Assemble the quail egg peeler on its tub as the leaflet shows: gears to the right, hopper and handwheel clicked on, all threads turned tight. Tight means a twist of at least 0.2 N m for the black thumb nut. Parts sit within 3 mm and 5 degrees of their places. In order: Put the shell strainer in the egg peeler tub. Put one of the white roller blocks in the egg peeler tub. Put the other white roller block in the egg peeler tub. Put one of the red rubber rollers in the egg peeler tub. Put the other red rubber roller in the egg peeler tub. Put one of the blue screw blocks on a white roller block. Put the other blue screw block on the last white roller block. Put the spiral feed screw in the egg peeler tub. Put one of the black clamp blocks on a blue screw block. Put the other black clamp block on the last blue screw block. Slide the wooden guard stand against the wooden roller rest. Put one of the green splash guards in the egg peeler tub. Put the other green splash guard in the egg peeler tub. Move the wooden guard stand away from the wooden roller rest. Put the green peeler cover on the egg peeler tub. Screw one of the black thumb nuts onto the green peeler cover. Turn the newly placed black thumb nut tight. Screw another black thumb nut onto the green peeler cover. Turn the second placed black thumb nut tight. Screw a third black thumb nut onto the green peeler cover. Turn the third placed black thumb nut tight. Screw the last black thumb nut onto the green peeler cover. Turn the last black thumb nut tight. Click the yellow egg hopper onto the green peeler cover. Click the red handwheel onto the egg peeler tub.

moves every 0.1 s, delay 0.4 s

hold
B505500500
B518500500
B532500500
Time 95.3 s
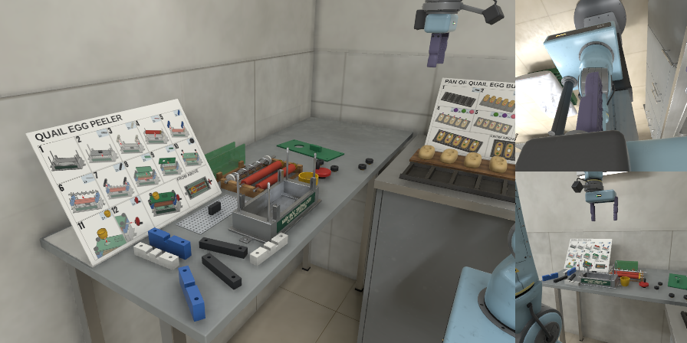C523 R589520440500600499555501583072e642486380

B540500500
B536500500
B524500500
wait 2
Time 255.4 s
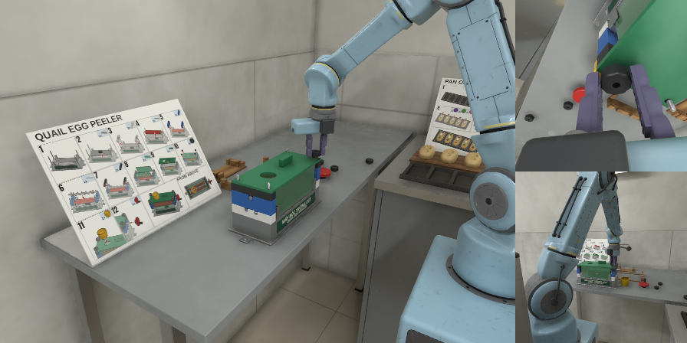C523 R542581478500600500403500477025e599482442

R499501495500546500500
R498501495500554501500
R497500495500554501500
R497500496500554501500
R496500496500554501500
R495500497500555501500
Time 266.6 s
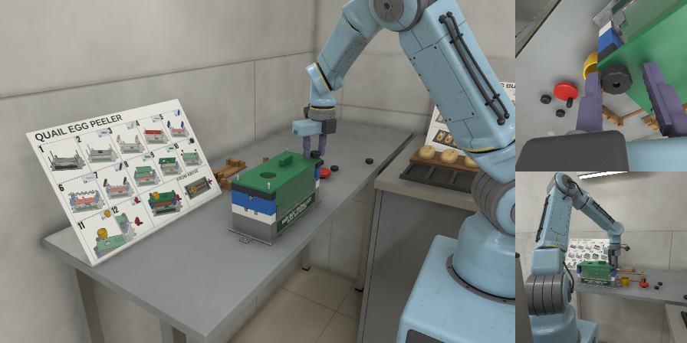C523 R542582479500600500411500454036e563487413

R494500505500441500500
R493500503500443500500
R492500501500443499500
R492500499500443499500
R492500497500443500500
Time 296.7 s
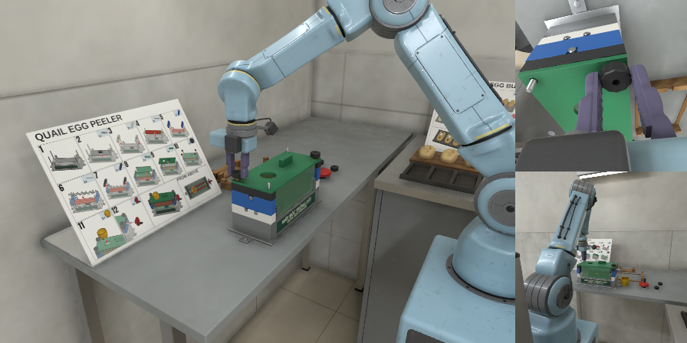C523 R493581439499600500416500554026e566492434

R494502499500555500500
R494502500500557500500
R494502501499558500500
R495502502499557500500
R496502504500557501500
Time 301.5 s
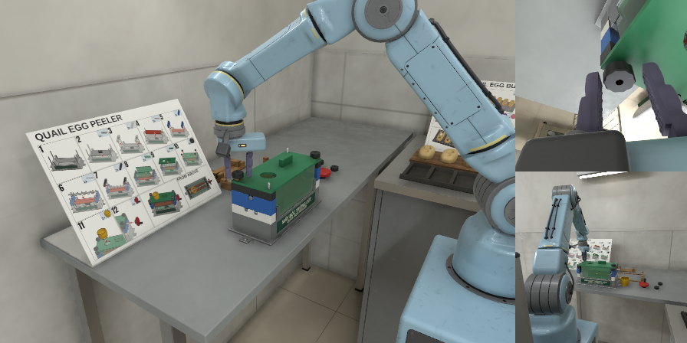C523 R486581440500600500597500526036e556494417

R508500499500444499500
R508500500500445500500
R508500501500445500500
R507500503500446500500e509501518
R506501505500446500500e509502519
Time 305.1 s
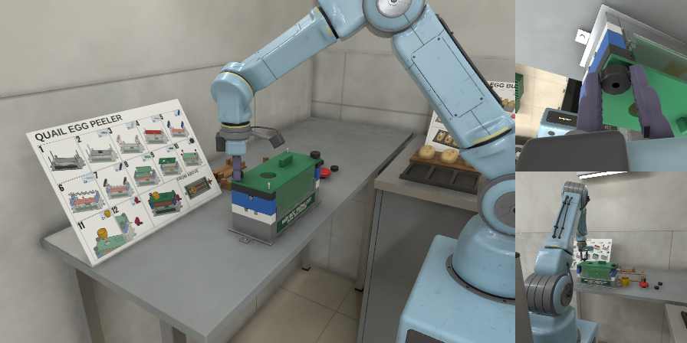C523 R490582438500600500508500600025e561492426

R499500504500558501500
R500500505500557500500
R501500504499557500500
R502500504499557501500
R503500504500557501500
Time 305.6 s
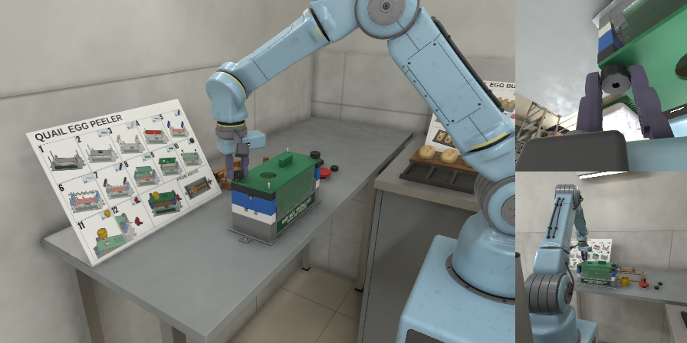C523 R487582440500600500592500540025e557493418

R504500503500557501500
R505500502500557501500
R505500501500556501500
R506500500500558501500
R506500499500558501500
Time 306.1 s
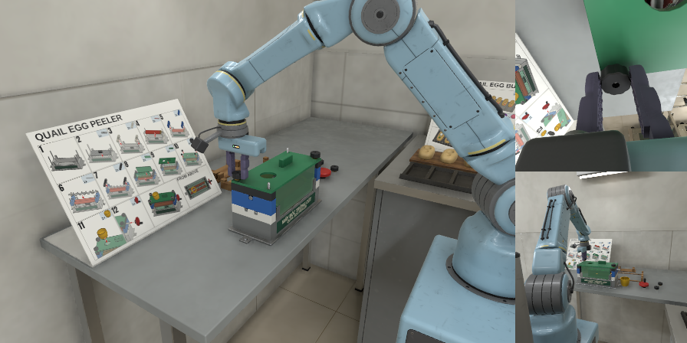C523 R488582443500600500579500438025e554494411

R506500498500557500500e497502483
R504500497500547500500
R502500498500527500500
hold
R500500500
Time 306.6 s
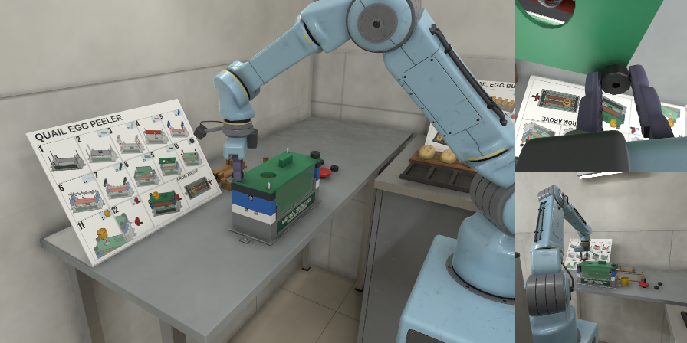C523 R491582444500600500482500402025e551495402

hold
R500500500500500500511
hold
hold
hold
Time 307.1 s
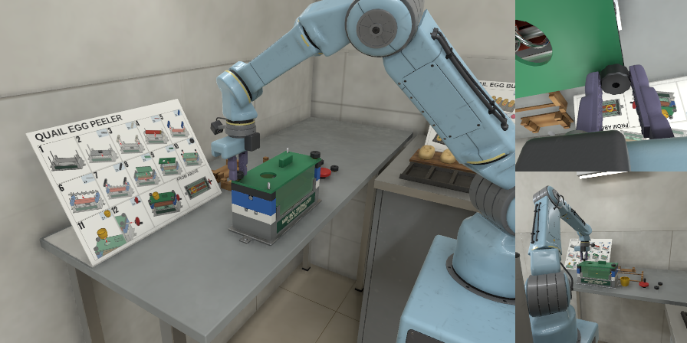C523 R492582443500600500442500419025e550496398

R499500501500491500500
R497500503500469500500
R495500505500450500500
R493500504500444500500
R492500501500443500500
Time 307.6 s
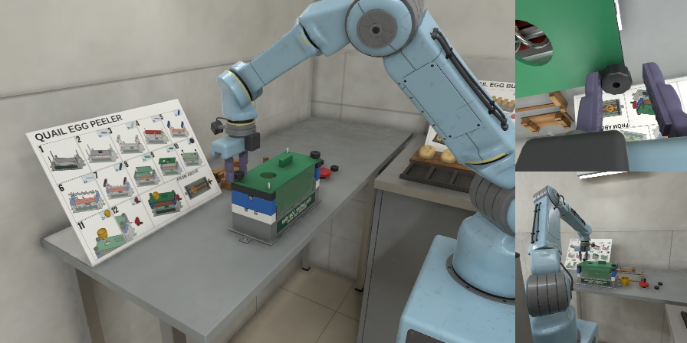C523 R492582444500600500443500418036e550496398

R492500498500443500500
R493500496500443500500
R494499495500443500500
R495500494500443500500
R496500493500443500500
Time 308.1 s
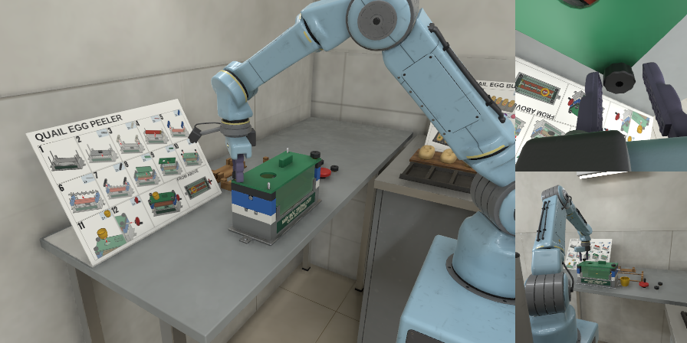C523 R489582445500600500533500406036e552495406

R498500492501444499500
R500500492501443499500
R502501492500443500500
R503500493500443500500
R504500494500444499500
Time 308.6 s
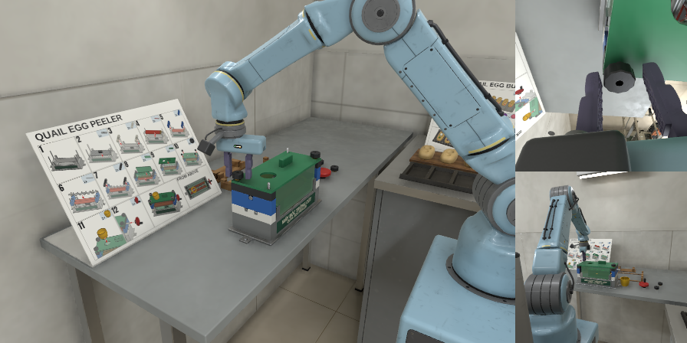C523 R486582442500600500599500484036e555494414

R505500494500444499500
R507500496500444500500
R508500498500443500500
R508500499500443500500
R507500501500445500500
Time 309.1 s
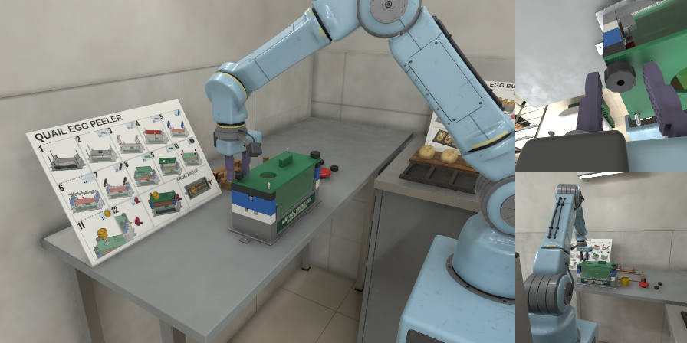C523 R488582438500600500561500579036e558493420

R507500502500446500500e510500518
R507501504500447499500
R506501505501446499500
R504500506500446500500
R503499506500447500500
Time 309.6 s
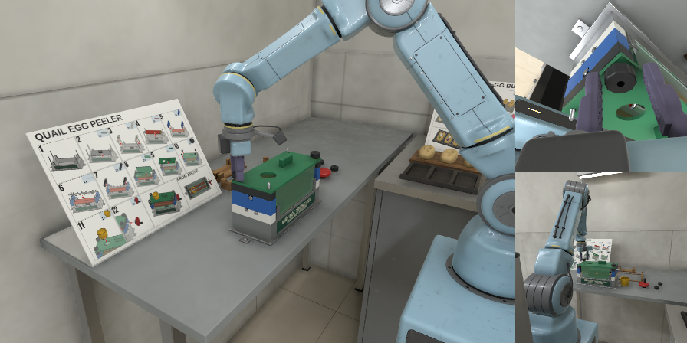C523 R492582437500600500460500592036e563492428

R502500508500446500500
R501500507500448500500
R498500506500449499500
R495500505500448499464
R495501503500462500500
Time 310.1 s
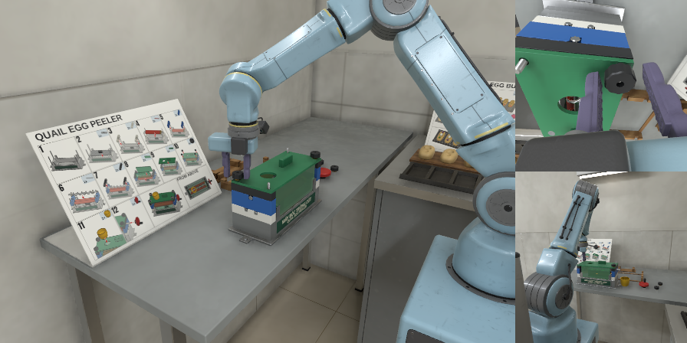C523 R494582440500600500401500514036e567493437

R497500502500483500500
hold
R499500499
hold
hold
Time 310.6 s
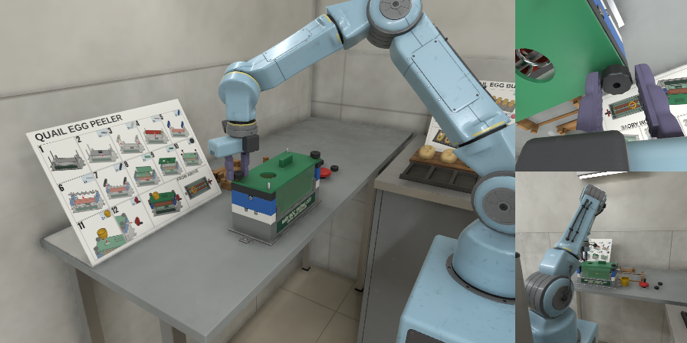C523 R493582443500600500422500437026e568497444

hold
R501500497500522500500
R502500495500544501500
R501500494500552501500
R500500494500552501500
R499500494499553501500
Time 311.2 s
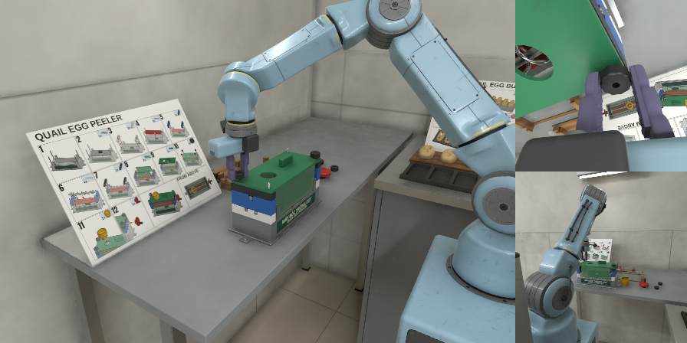C523 R493582443500600500423500436025e568497445

R498500494499553501500e497496488
R497500495500554501500
R497500495500554501500
R496500496500554501500
R496500497500554501500
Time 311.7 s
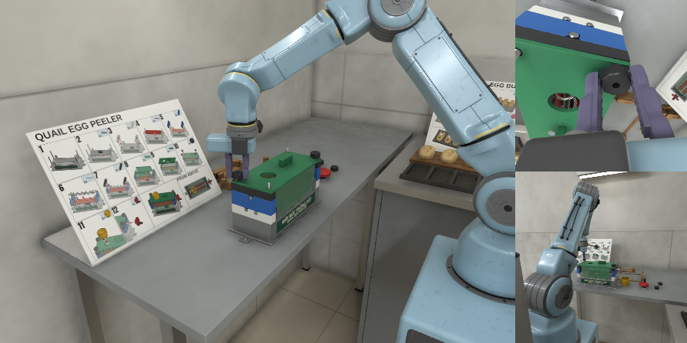C523 R493582440500600500402500522025e566493437

R495500498500554500500
R495500499500556500500
R495500500500557500500
R496500501500557500500
R496500502500558500500
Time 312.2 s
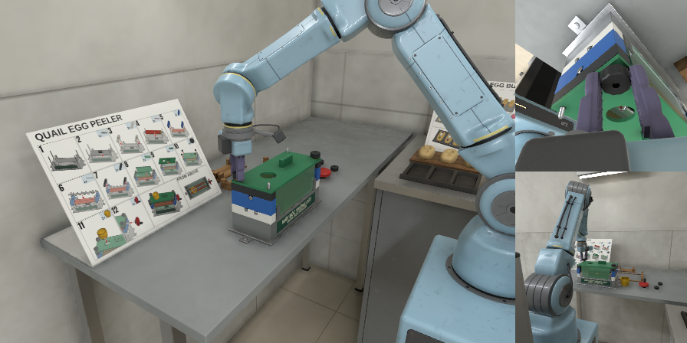C523 R491582438500600500468500595025e563492429

R497500503500558500500
R498500504500557500500
R499500504500557501500
R500500504500557501500
R501500504499558501500
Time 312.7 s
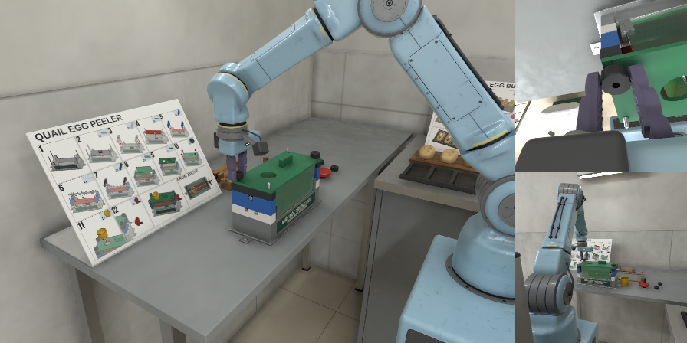C523 R488582439500600500567500574025e559493421

R502500504499557501500
R504500503499557501500
R504500503499557501500
R505500502499557501500
R506500501500557501500e498500487
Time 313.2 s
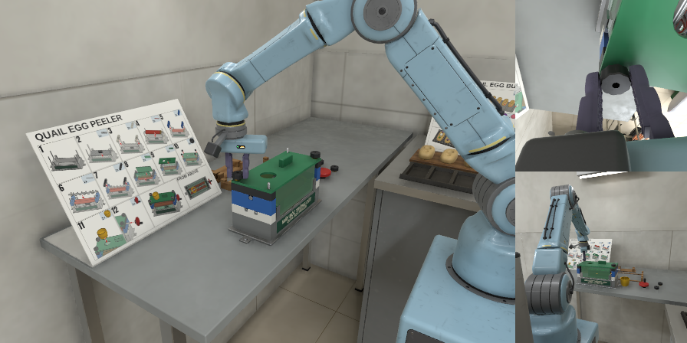C523 R487582442500600501597500476025e555494414

R506500500500558501500
R506500499500558500500
R506500497500557500500
R505500497500548501500
R502500498500526500500
